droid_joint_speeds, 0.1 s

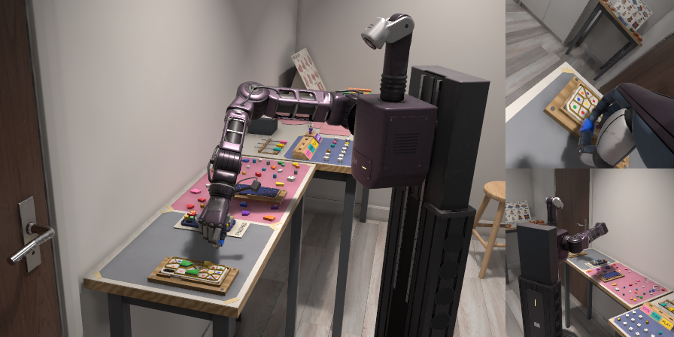R joints 99 12 -119 86 90 -28 18, 523 101 878, -1 0 -100, 50 87 0, 7, tips 14 25 90, 15 52 91, 6 36 60, -8 34 54, -18 33 49. Torso joints 620. Base. Camera 741 1242 1500, -24 -91 -34, -97 24 3

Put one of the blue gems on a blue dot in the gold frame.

[-0.26, -0.54, 0.09, -0.67, -0.04, -0.09, 0.09, 0.93, 0.000, 0.000, 0.000, 0.000, 0.000, 0.000, 0.000, 0.000, 0.000, 0.000, 0.000, 0.000, 0.000, 0.000, 0.000, -0.002, 0.000, 0.000, 0.00]
